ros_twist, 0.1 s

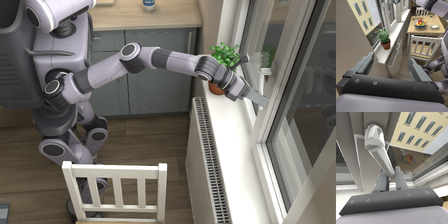R 709 -443 1291, 85 -31 -43, -7 -87 49, 21. L 431 353 1266, 34 -86 -37, -92 -23 -31, 94. Camera 298 -1280 2257, 9 64 -76, 99 -10 3

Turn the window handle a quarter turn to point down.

right_twist: {linear: {x: -0.003, y: 0.078, z: -0.011}, angular: {x: 0.68, y: -0.09, z: -0.01}}
right_gripper: {position: 0.000}
left_twist: {linear: {x: 0.003, y: -0.006, z: 0.002}, angular: {x: 0.03, y: 0.01, z: 0.00}}
left_gripper: {position: 0.094}
